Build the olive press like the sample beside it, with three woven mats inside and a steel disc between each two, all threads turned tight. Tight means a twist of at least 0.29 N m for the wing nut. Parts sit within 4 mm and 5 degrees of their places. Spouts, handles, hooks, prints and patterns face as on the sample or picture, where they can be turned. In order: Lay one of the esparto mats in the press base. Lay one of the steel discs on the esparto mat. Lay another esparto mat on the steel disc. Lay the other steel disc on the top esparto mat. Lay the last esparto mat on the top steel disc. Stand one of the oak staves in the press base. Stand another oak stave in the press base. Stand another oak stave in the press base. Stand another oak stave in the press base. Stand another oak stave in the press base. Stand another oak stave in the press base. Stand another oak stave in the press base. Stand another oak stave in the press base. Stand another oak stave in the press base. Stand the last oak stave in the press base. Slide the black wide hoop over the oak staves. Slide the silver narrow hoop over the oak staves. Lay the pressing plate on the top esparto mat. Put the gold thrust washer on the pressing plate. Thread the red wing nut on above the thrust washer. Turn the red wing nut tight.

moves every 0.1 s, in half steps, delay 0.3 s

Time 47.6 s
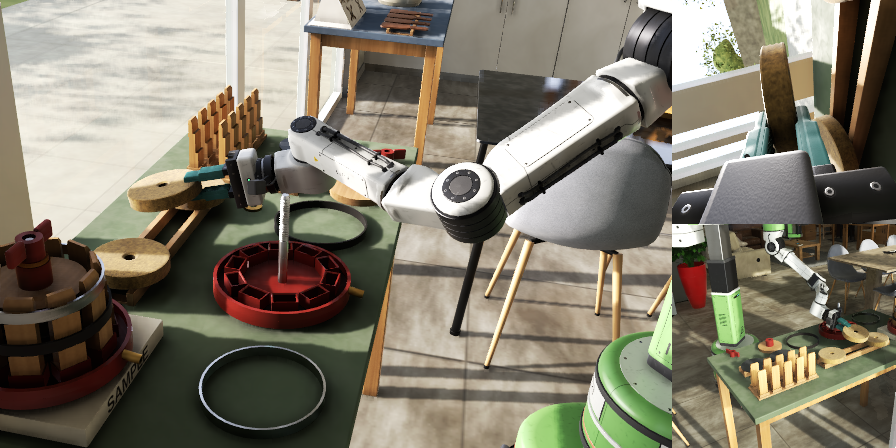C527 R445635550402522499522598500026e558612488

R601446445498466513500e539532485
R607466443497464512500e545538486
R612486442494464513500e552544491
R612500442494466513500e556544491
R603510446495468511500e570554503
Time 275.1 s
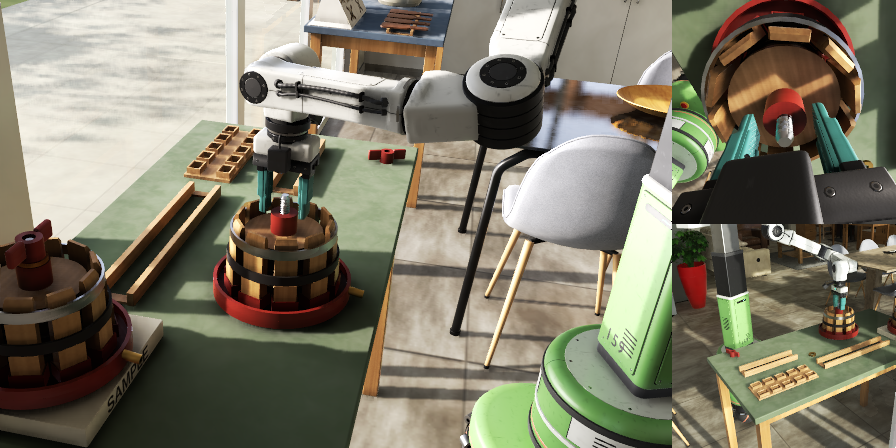C527 R488629516500600500404500528056e557565471

R484484564
R478516591e435518541
R474540605e426528554
R472554611e427536564
R472560611e431540572
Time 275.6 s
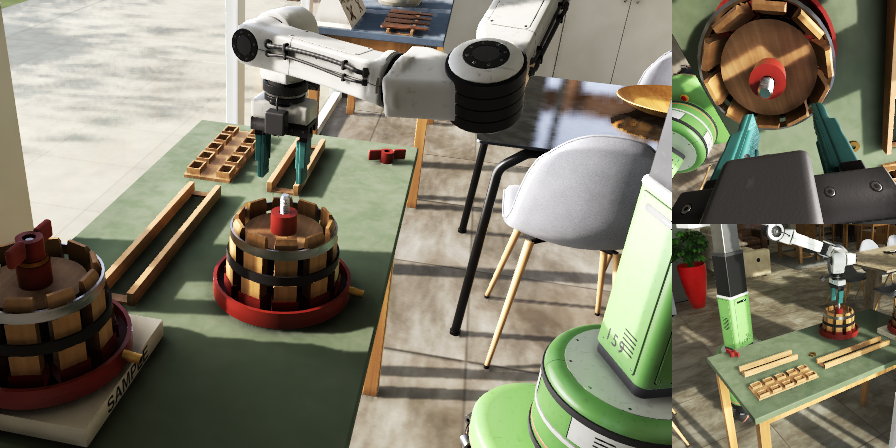C527 R485622529500600500404500528056e547563475

R473564609e437538578
R473566609e440538583
R473564609e445536586
R473564609e449534591
R473566607e453528596
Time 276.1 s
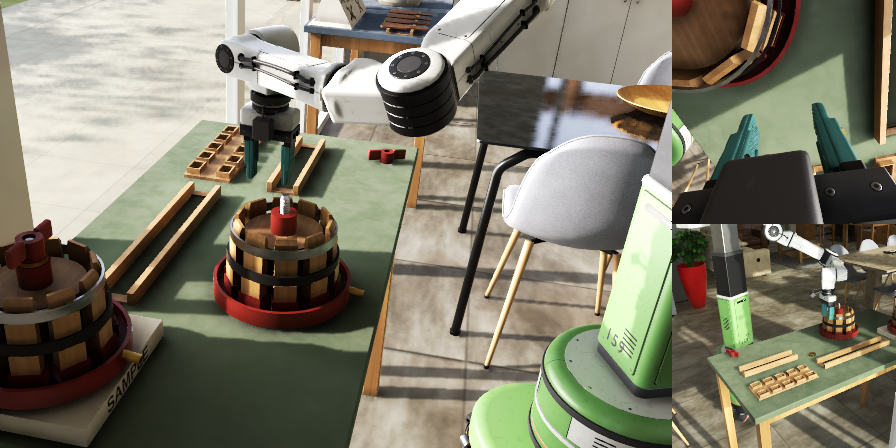C527 R477638558500600500404500527056e529572494

R472566604e458526599
R474560598e465520597
R479554587e473516588
R484538561
R489524538
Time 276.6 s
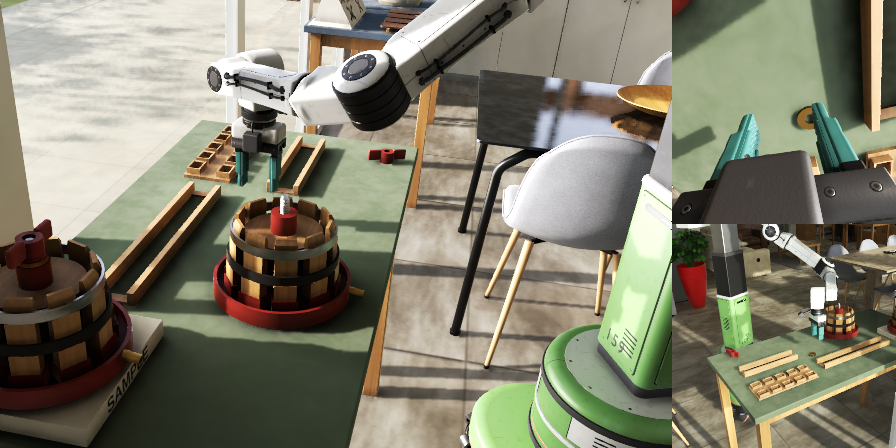C527 R471655585501600500404501528056e517579519

R493508517
hold
R498498499
hold
hold
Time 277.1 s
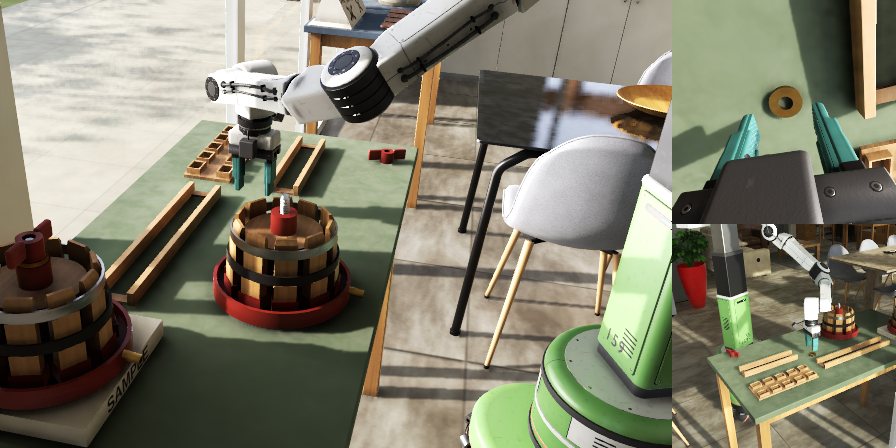C527 R468661595500600500404500528056e515581529

R500508500
R498520499
R498534499
R498540499
R500536500
R500524500
R500512500
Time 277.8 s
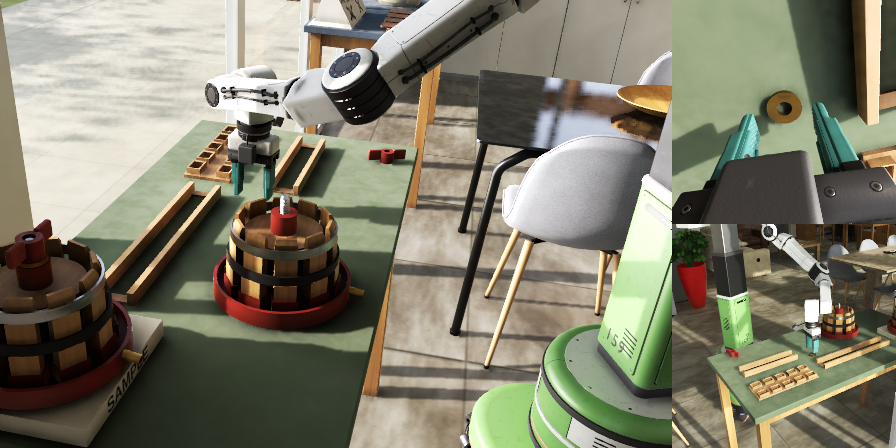C527 R468666594500600500404500528056e516583532

hold
hold
R500500500500500500460
R500500500500500500460
R500500500500500500460
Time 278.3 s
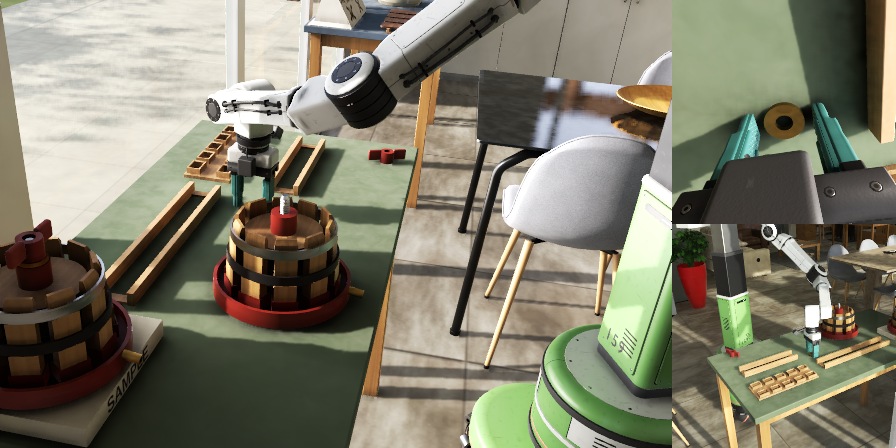C527 R467670594500600500404500528056e516584533

hold
hold
R500498500500500500460
R500498500500500500461
hold
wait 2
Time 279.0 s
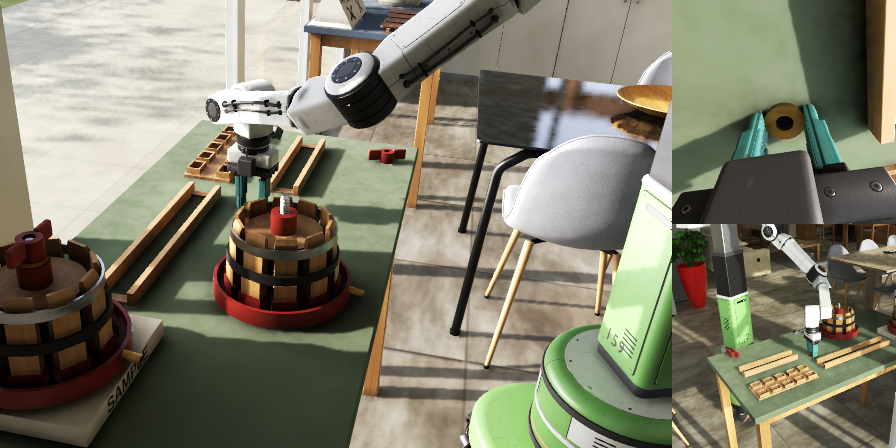C527 R467670594500600500404500528038e516584533

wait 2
R500484500
R502466497e492486483
R507442476e495480456
R513426451e505478431
R520420422e517478408
R525422404e529476397
R529424394e539474397
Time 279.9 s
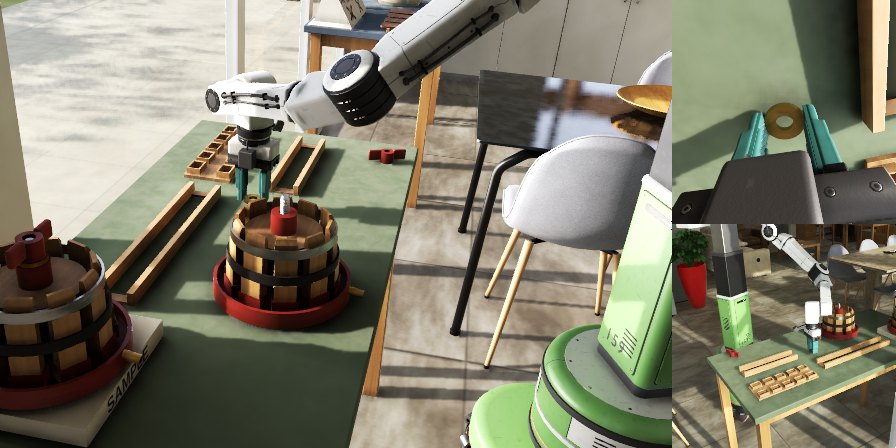C527 R468662591499600500404499528038e516581524

R528424392e544470400
R529428390e548468405
R529428390e553464408
R531428388e557460413
R529432387e563460419
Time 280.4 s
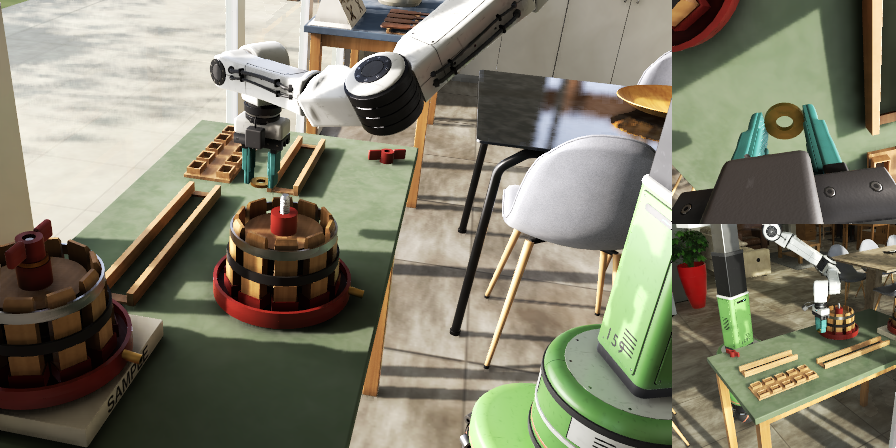C527 R475642566499600500404499528038e527574498

R528436384e568460425
R531442384e572460430
R531458388e573466440
R526476399e569476454
R518496426
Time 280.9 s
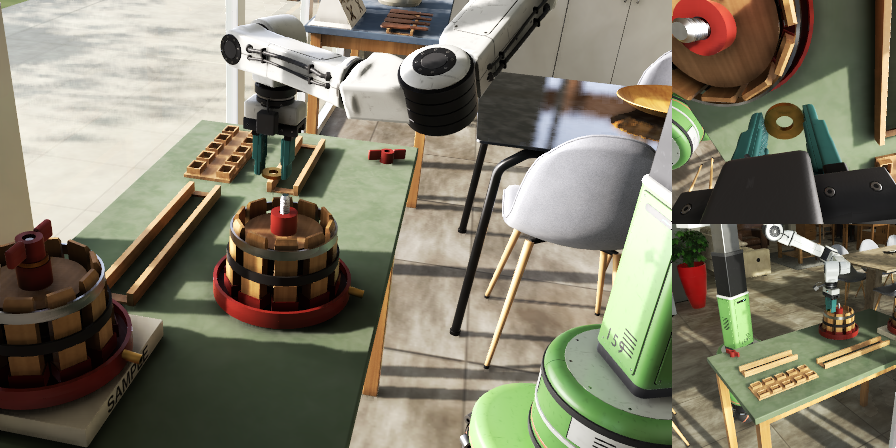C527 R483624536499600500404499528038e545564477

R511508454
R505510482
hold
hold
hold
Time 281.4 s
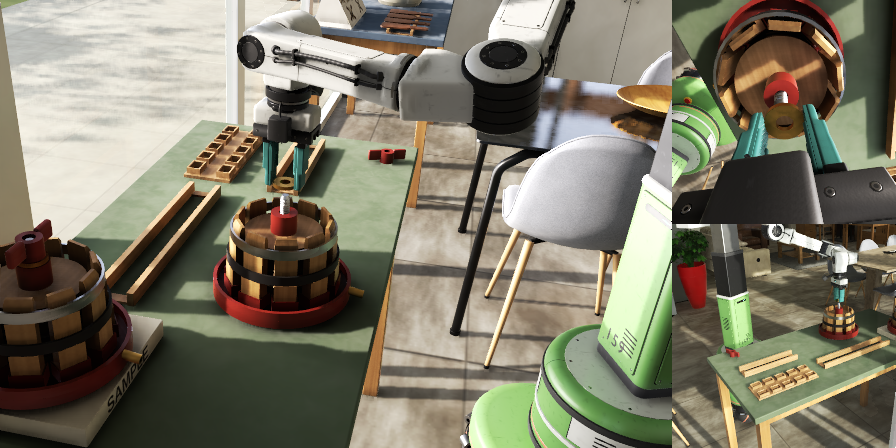C527 R488621517500600500404500528038e557561470

R500506500
R500516500
R500520500
R500522500
R500524500
R500528500
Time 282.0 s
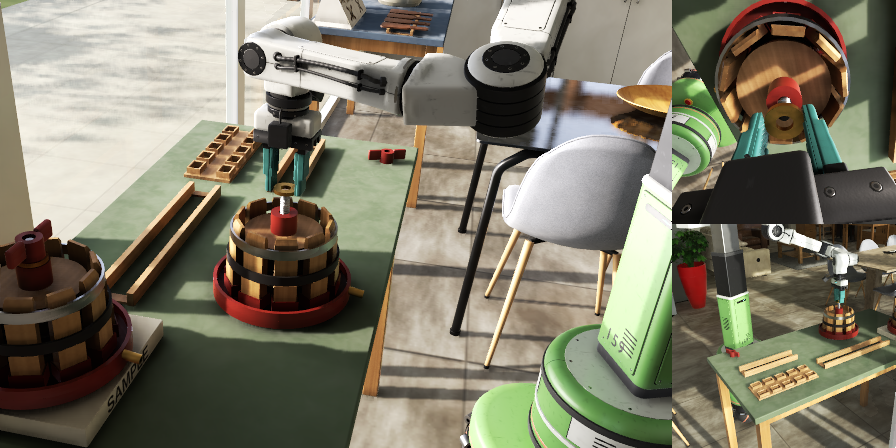C527 R488624517500600500404500528038e557563470

R502526501
R500522500
R500512500
hold
hold
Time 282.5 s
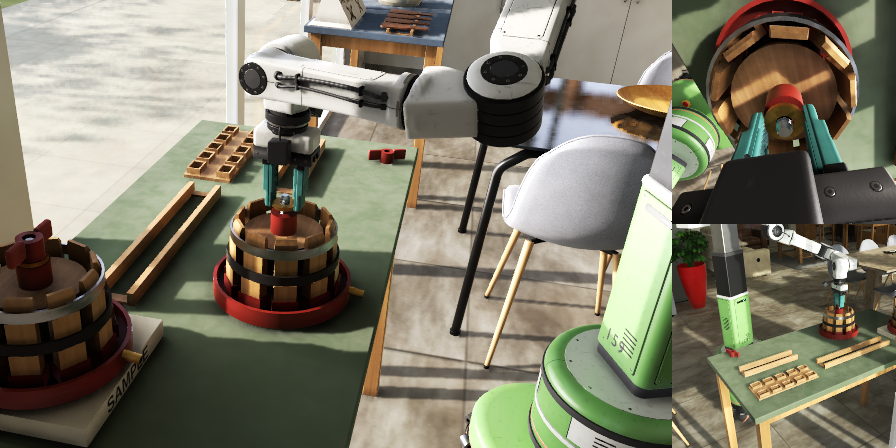C527 R488631517500600500404500528038e558566472

hold
R500500500500500500514
Re497494498
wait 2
R502498501
hold
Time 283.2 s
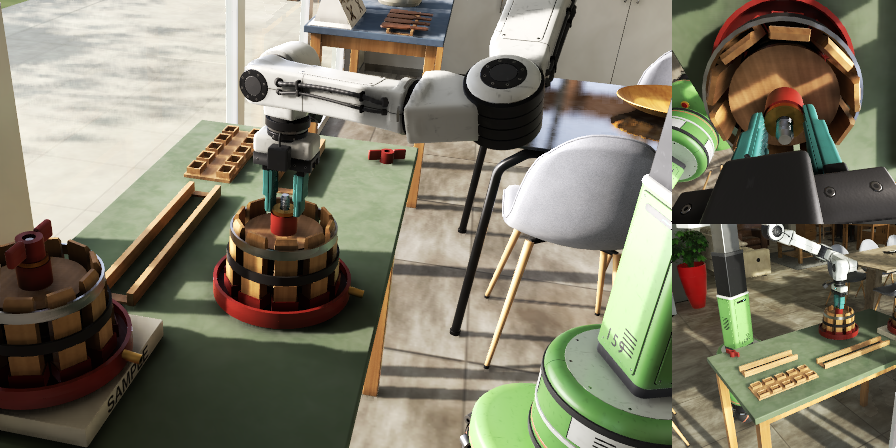C527 R488632516500600500404500528038e557566472

hold
hold
R500484500
R500468500
R501450503
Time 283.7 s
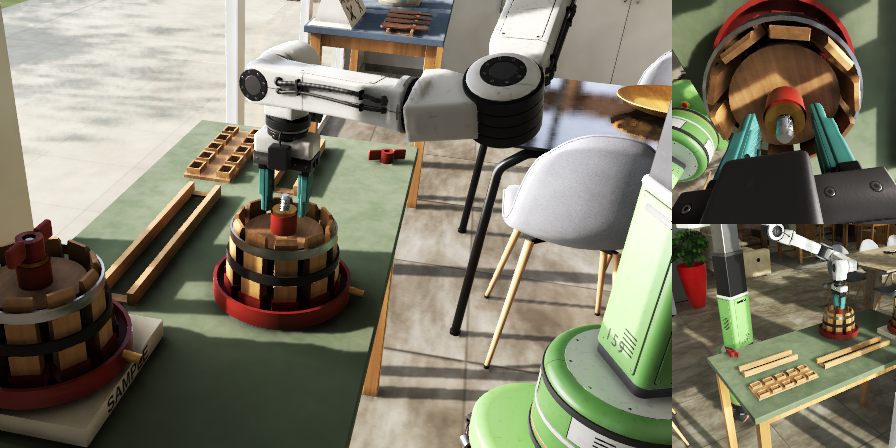C527 R488632517500600500404500528052e557566472

R504444512500500500497
R515456543500502500500e484484499
R527476575500504500500e475498510
R538500602500508500500e466516523
R544514618501512498500e456528533
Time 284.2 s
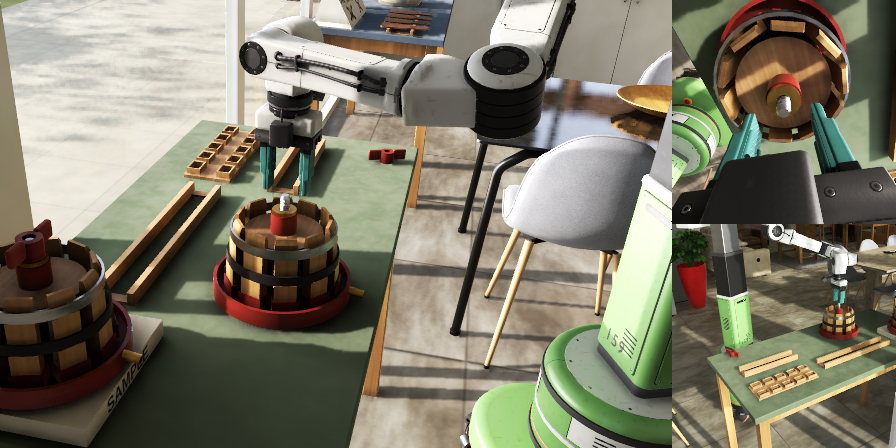C527 R489621520500600500404500528052e556562470

R546522623501518498500e448532542
R547522625500522500500
R546524623500524500500
R546524623500524500500
R546526623500524500500e434534579
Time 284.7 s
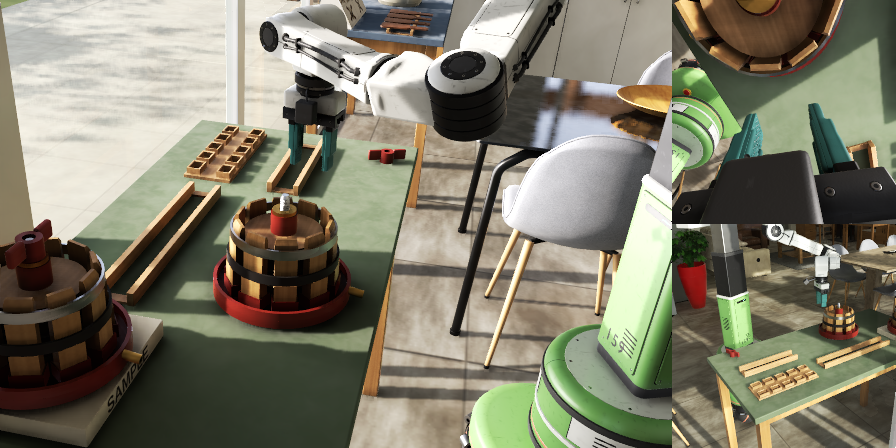C527 R500624550500600500408500540049e544568480

R547528625500524500500e436532587
R546530623500524500500e442534596
R544530622500522500500e449536603
R545532621503522499500e456534607
R545532621503524499500e462532612
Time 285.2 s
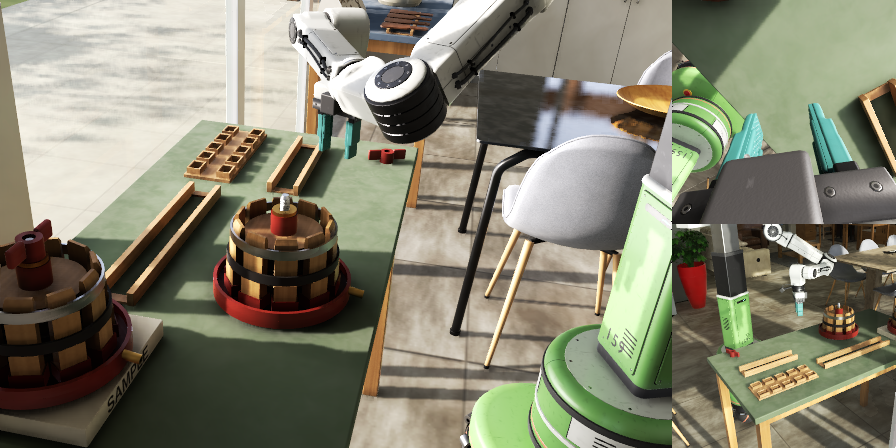C527 R512631582500600499419500559049e527577502

R545534621502524501500e469528619
R547534622500524500500e479524623
R545534621500524500500e488518624
R542536621502524501500e493514623
R542536621502524501500e499508624
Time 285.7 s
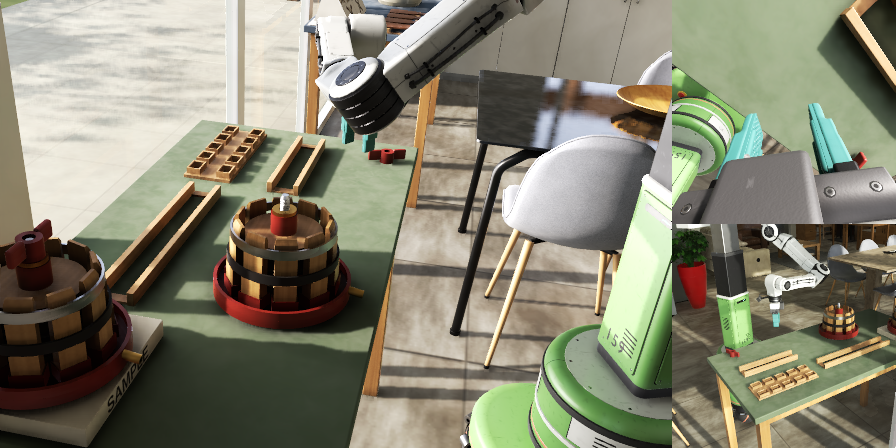C527 R524640614500600499434501575049e517585532

R544536622502524501500e507504624
R545536621502524501500e517498624
R543538620503524499500e523494621
R539536612503522499500e528490614
R532532600502520501500e531488602
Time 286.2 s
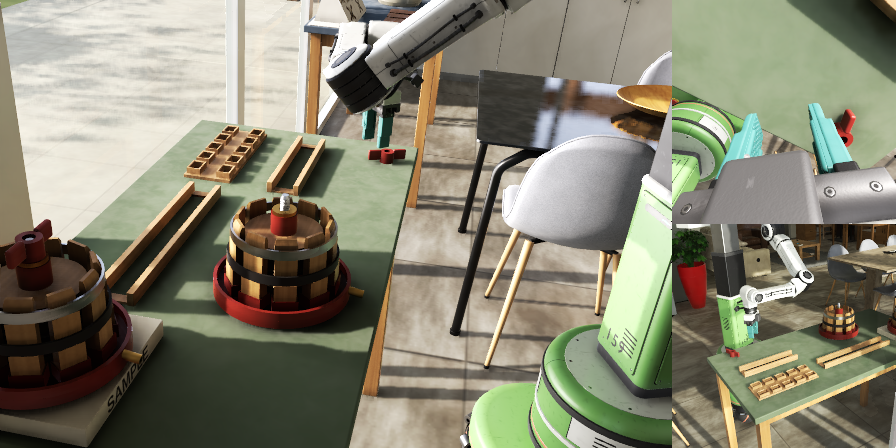C527 R535650646500600499451501587049e518587566

R524522573502514501500e528488574
R514512548503508499500
R503504521503504499500
R499500509
hold
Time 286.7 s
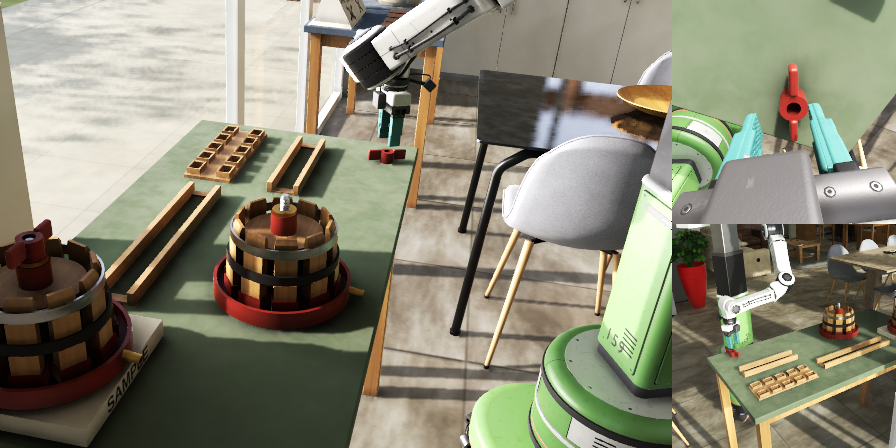C527 R544657668500600499465501594049e525584589

hold
hold
R498506499500504500500
R498514499500510500500
R499522497500516500500
R498526499500518500500
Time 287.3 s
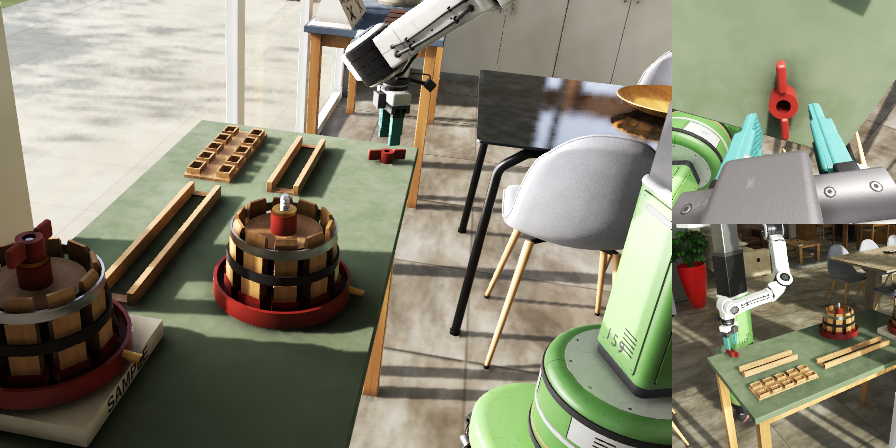C527 R543657669500600500467500594049e526584589

R500532500500512500500
R500534500500506500500
R500532500
R500528500
R500516500
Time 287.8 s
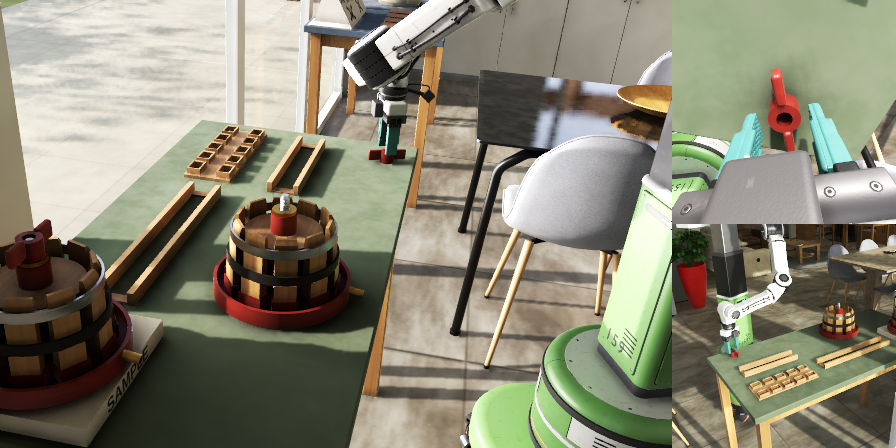C527 R543665669500600500478500597049e528586590

hold
hold
R500500500500500500460
R500500500500500500460
R500500500500500500460
hold
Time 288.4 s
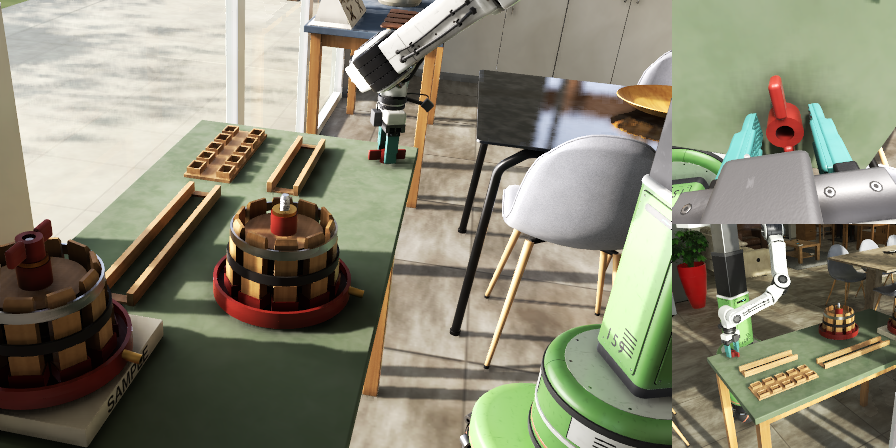C527 R543669669500600500478500598049e529587590

R500498500500500500460
R500498500500500500464
hold
hold
hold
hold
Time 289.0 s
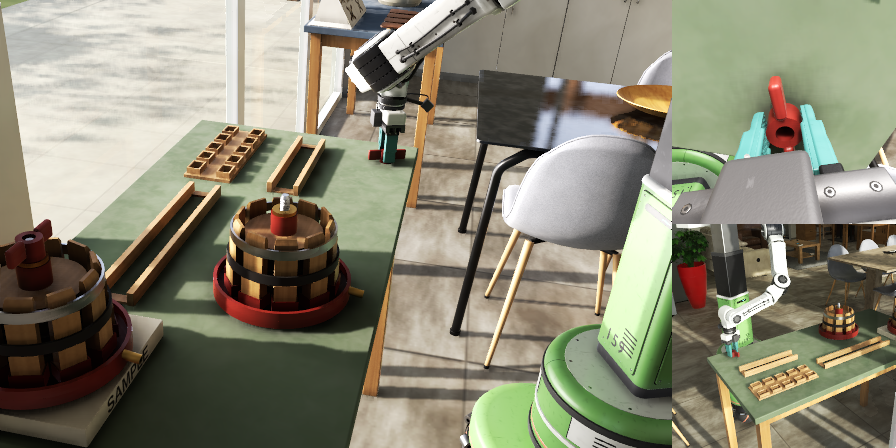C527 R543669669500600500478500598034e529587590

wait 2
R500486500
R501470496e483490493
R492450476500498500500e468488472
R481438452500496500500e459492446
R471438421500492500500e455498415
R463448399500486500500e460504394
R460456387498480499500e467506383
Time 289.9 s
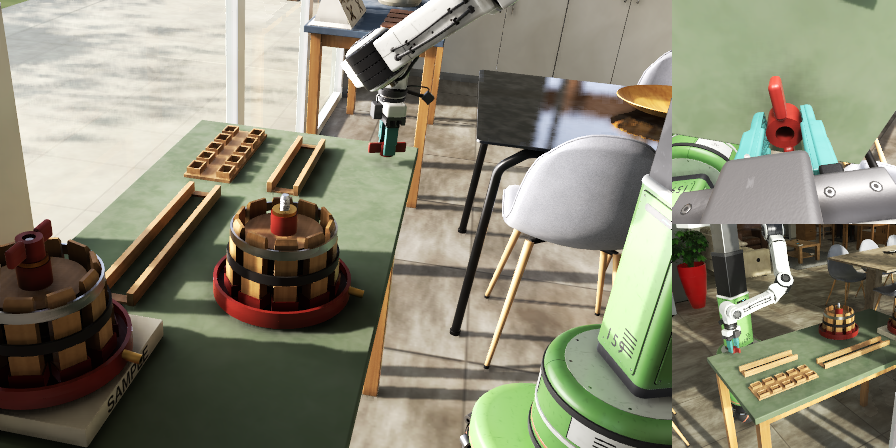C527 R541660664500600501476499597034e524585584

R459458384498474499500e478504380
R459460384498470499500e486502380
R459460384498468499500e493498380
R457460383497468501500e500494380
R457458383497468501500e509488381
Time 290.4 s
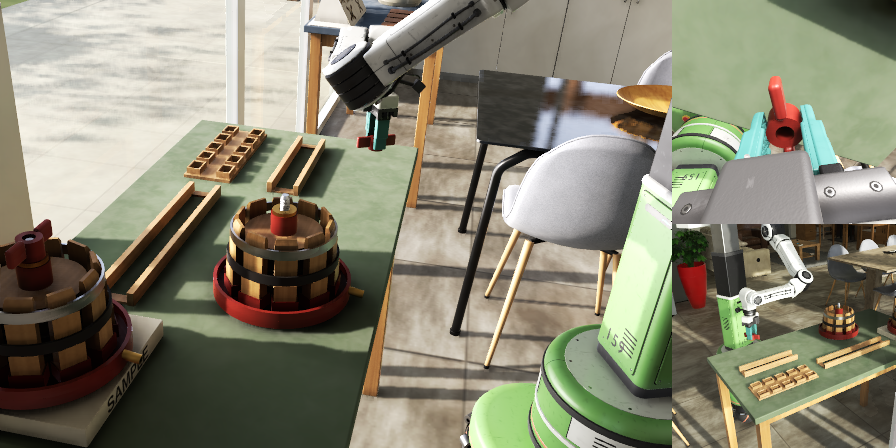C527 R531648636500600501458499591034e516586554

R459460384498468499500e516486381
R459462384498468499500e522482383
R457460383500468500500e528478384
R457460383500468500500e535474389
R457460383498468499500e543472394
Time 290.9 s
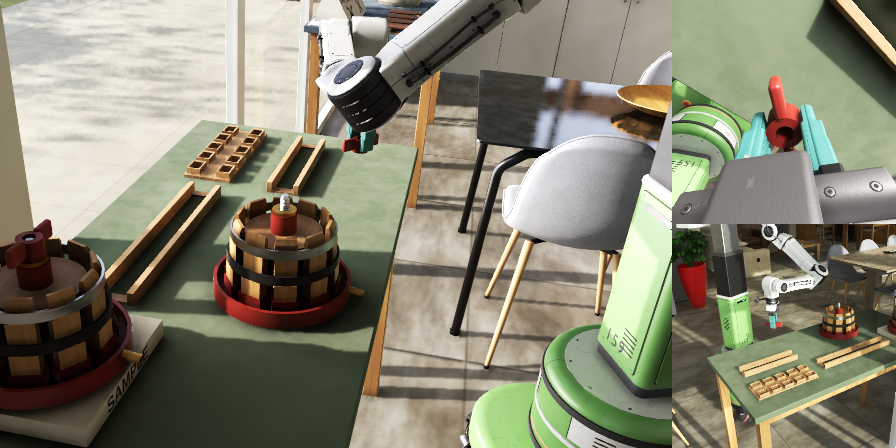C527 R520638606500600500434500576034e519584523

R459460384498468499500e549470400
R457462383500468500500e553466405
R457464383500468500500e557468413
R457466383498468499500e558468423
R459468384498470499500e560468431
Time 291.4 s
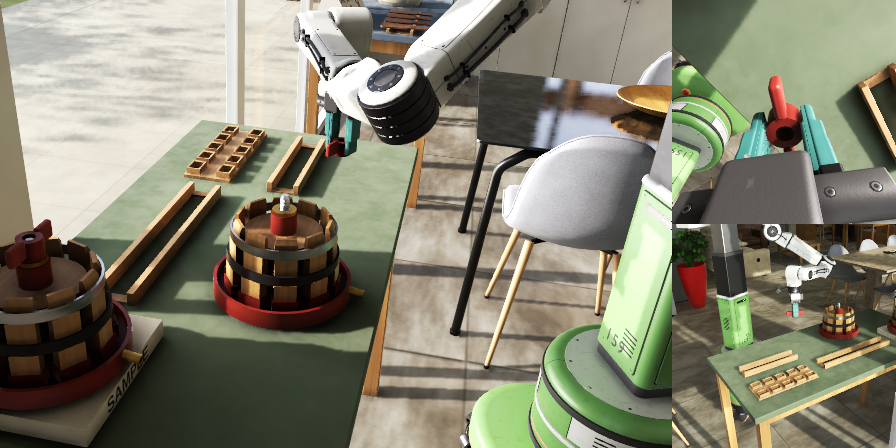C527 R509628575500600500416500554034e531576496

R456470385500470500500e560468439
R457472383500468500500e557470446
R456476382499468502500e554474454
R457482383499468502500e549476463
R461492393500472500500e540482472
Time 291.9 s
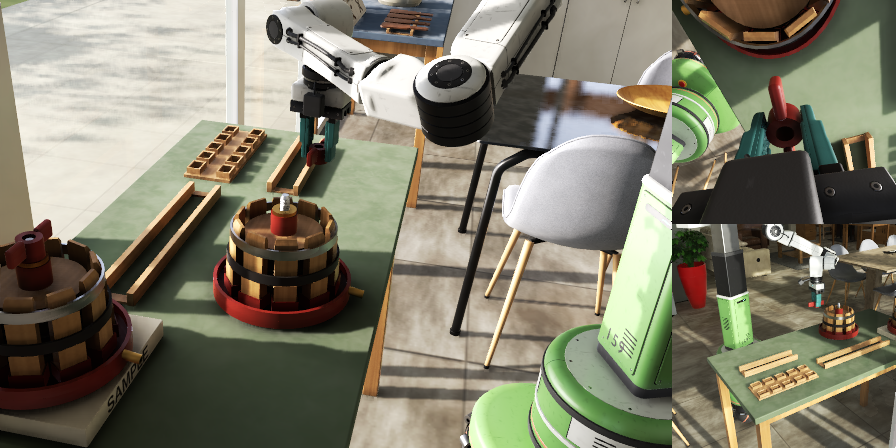C527 R498620545500600500404500528034e547568478

R465500405500476500500e531490482
R476506431500482500500e519492489
R484508458499488502500e511498495
R493506481
hold
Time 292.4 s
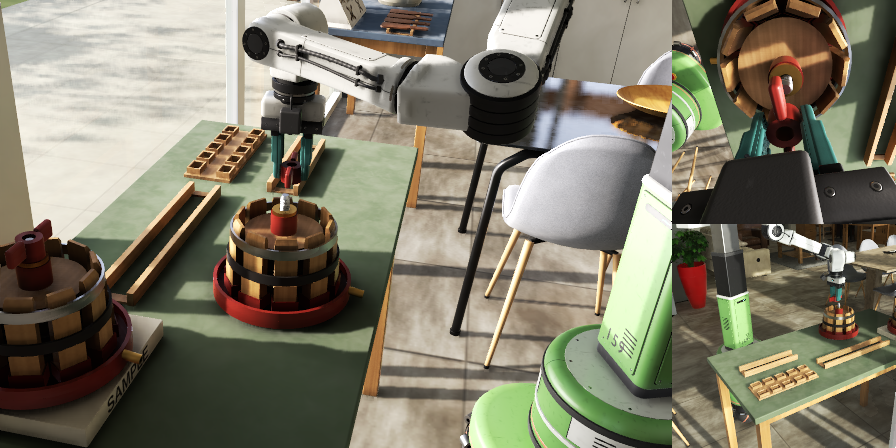C527 R489619519500600501400500504034e557564471

hold
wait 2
R502506501
R502512501498498499500
R500516500
R499516502500500500500
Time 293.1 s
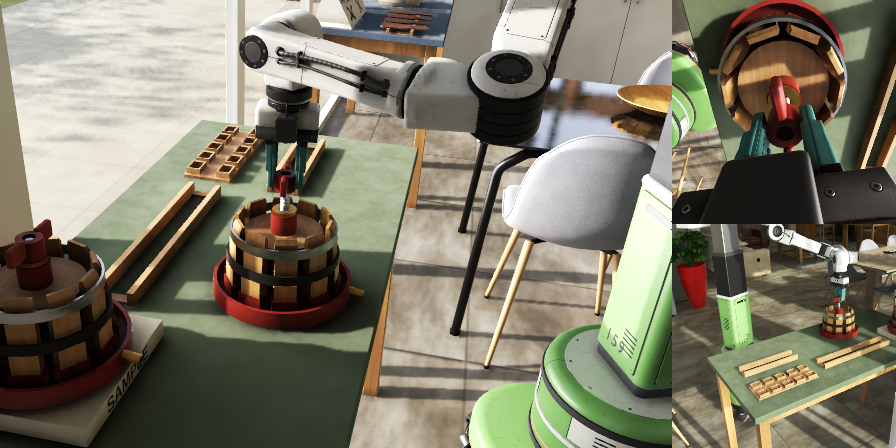C527 R488620516499600500400499502034e558565471

R500516500
R500514500
R500508500
hold
hold
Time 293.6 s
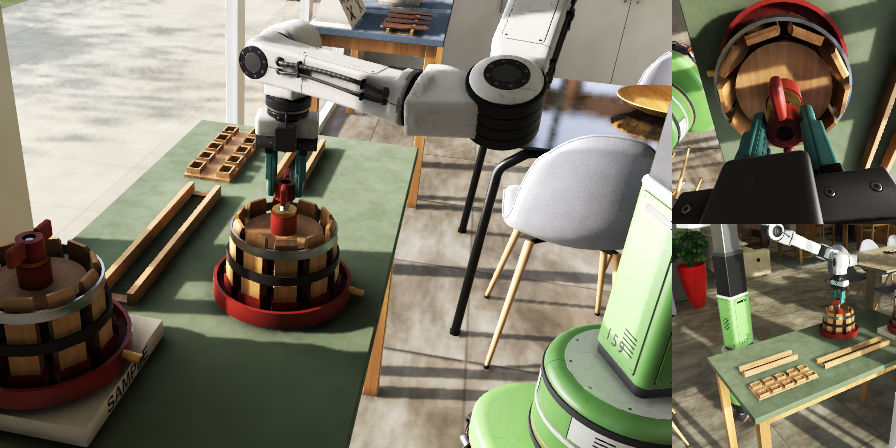C527 R488625516500600500400500501034e558567472

R499502502500524500500
R499502502500550500500e493480493
R499502502500580500500
R499502502500602500500e487462487
R499502502500614500500
R499502502500618500500
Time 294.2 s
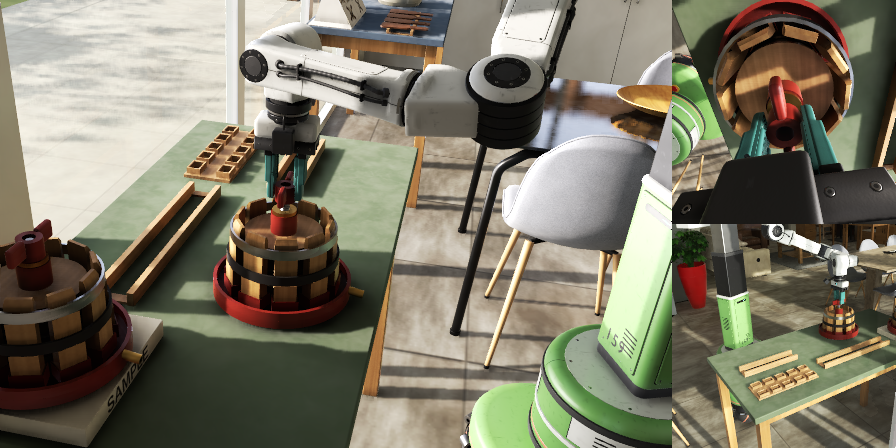C527 R488625516500600500403500525034e557564471

R500500500500618500500e487462491
R500500500500616500500
R500502500500616500500e487464494
R502502501500612500500
R500500500500592500500
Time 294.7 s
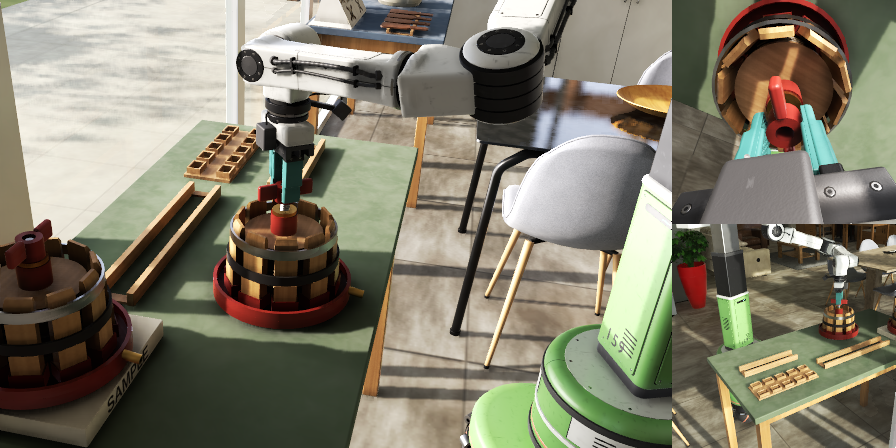C527 R488625517500600500471500596034e554554468

R500500500500568500500
R500500500500538500500
hold
hold
hold
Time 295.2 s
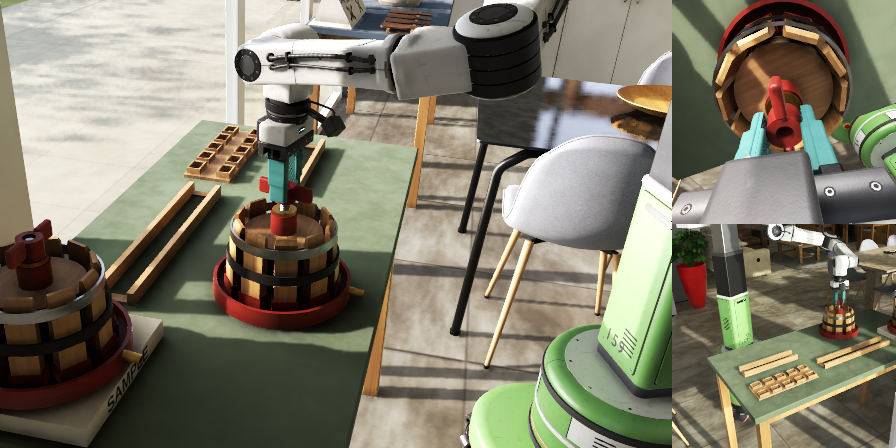C527 R488625517500600500549500587034e552549467

R501502498500500500540
R501502498500500500540
R501502498500500500540
R501502498500500500540
R501502498500500500540
R501502498500500500540
R501502498500500500540
R501502498500500500540
R501502498500500500540
R499500502500500500533
hold
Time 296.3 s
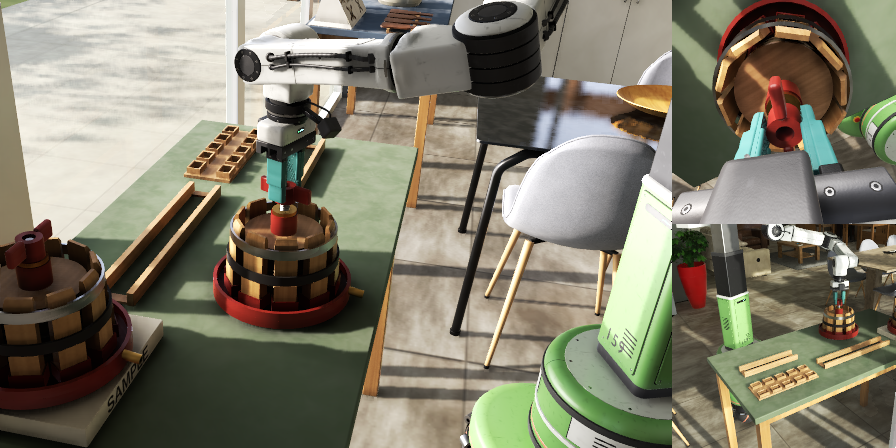C527 R488625517500600500552500586039e552549467

hold
hold
hold
hold
hold
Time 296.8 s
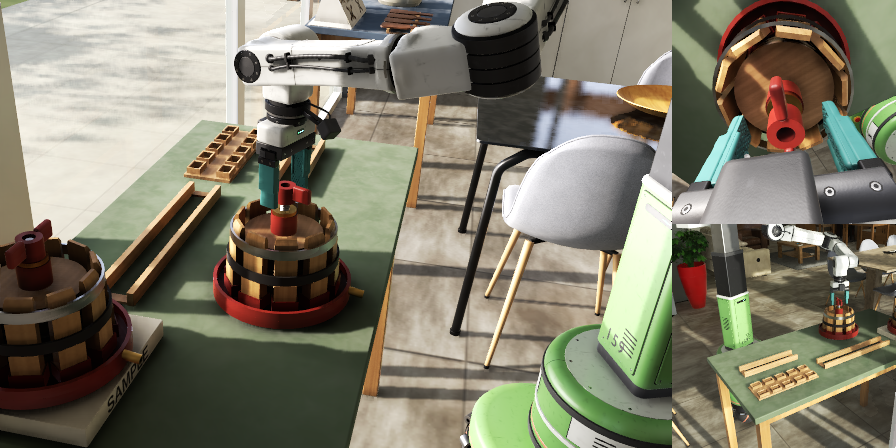C527 R488626517500600500552500586076e552549467

R498494521500496500518e485494505
R494490542500492500500e471496512
R484492557500488500500e458504520
R481498562500484500500e454512527
R497500570500480500500e458516527
R522500572500478500500
R551500553500476500500
